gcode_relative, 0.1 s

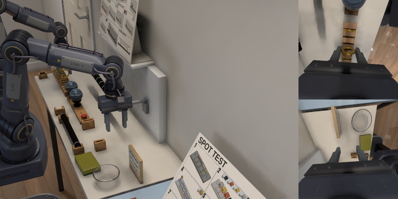R 392 -406 180, -1 0 -100, -100 -1 1, 50. L 355 314 96, 0 -1 -100, -100 -2 0, 46. Base. Camera 32 -1609 954, 33 82 -47, 92 -38 -2

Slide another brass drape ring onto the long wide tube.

T2 G91 G1 X2.1 Y-8.6 Z20.9 A0.0 B0.0 C0.0 S40.2
